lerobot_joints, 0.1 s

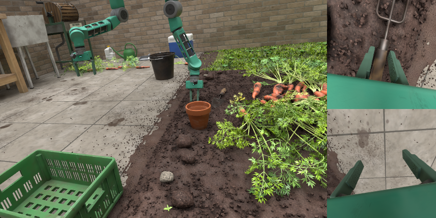R joints 20 -23 8 98 151 98 -64, 287 -337 352, 2 1 -100, 25 -97 0, 104. L joints 85 -8 -7 38 54 -34 63, 92 325 82, 35 1 -94, 1 -100 0, 34. Torso joints 13. Base. Camera 1446 638 626, -86 -34 -38, -32 94 -12
{"right_j1.pos": 20.0, "right_j2.pos": -23.1, "right_j3.pos": 8.0, "right_j4.pos": 97.5, "right_j5.pos": 151.1, "right_j6.pos": 97.5, "right_j7.pos": -64.1, "right_grip.pos": 100, "left_j1.pos": 84.7, "left_j2.pos": -7.8, "left_j3.pos": -7.2, "left_j4.pos": 38.5, "left_j5.pos": 54.0, "left_j6.pos": -33.5, "left_j7.pos": 63.3, "left_grip.pos": 33, "t1.pos": 13.5, "forward.pos": 0.0, "left.pos": 0.0, "turn_left.pos": 0.0}

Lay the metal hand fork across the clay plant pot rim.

{"right_j1.pos": 20.0, "right_j2.pos": -23.1, "right_j3.pos": 8.0, "right_j4.pos": 97.5, "right_j5.pos": 151.1, "right_j6.pos": 97.5, "right_j7.pos": -64.0, "right_grip.pos": 100, "left_j1.pos": 84.9, "left_j2.pos": -7.7, "left_j3.pos": -7.2, "left_j4.pos": 38.4, "left_j5.pos": 53.8, "left_j6.pos": -33.6, "left_j7.pos": 63.3, "left_grip.pos": 0, "t1.pos": 13.5, "forward.pos": -0.1, "left.pos": 0.0, "turn_left.pos": 0.0}
